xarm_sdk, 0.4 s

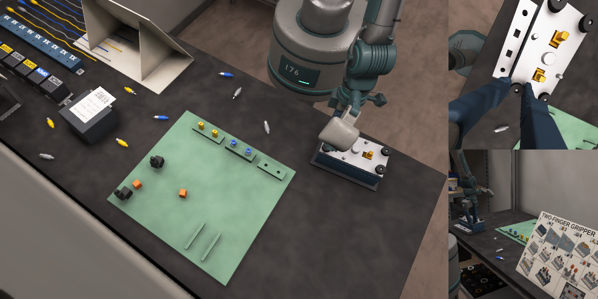R 409 203 84, 13 3 -99, 97 20 14, 24. Base. Camera 948 195 810, -41 -27 -87, -53 85 -1
arm.set_servo_cartesian([408.8, 202.6, 83.8, 172.2, -0.3, 101.8])
arm.set_gripper_position(223)
base.move(0.0, 0.0, 0.0)

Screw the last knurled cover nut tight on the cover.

arm.set_servo_cartesian([407.7, 195.0, 82.5, 172.2, -0.2, 61.3])
arm.set_gripper_position(318)
